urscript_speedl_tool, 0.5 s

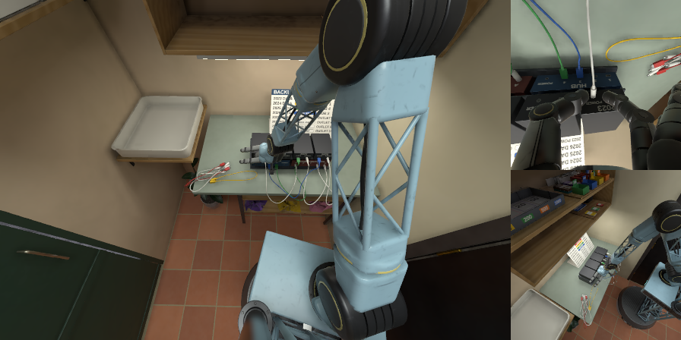R 55 762 574, -14 90 41, -99 -15 0, 24, tips 0 -25 176, 30 125 157, 0 22 178, -30 125 157. Base. Camera 898, 0 83 55, 100 0 0

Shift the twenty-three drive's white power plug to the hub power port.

speedl(in_tool([0.007, 0.001, 0.023, 0.15, -0.52, -0.13]), a=5)
rq_move(216)
set_thumb([0.000, 0.000, 0.000])
set_index([0.000, 0.000, 0.000])
set_middle([0.000, 0.000, 0.000])
set_ring([0.000, 0.000, 0.000])
set_base([0.000, 0.000, 0.000])
